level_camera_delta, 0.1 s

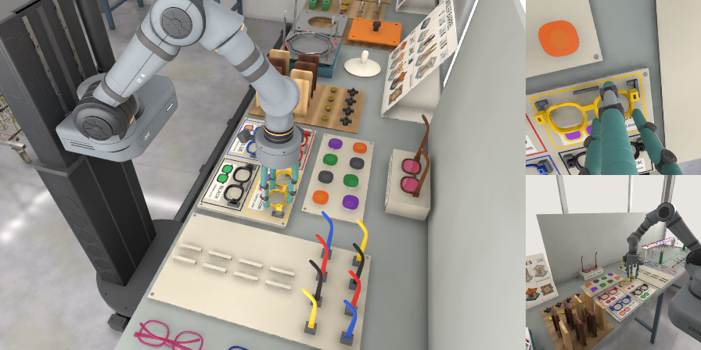R 34 730 642, 0 100 -1, 24 -1 -97, 55. Camera 768, 0 72 70, 100 0 0

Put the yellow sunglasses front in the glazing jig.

R500502500500500500496
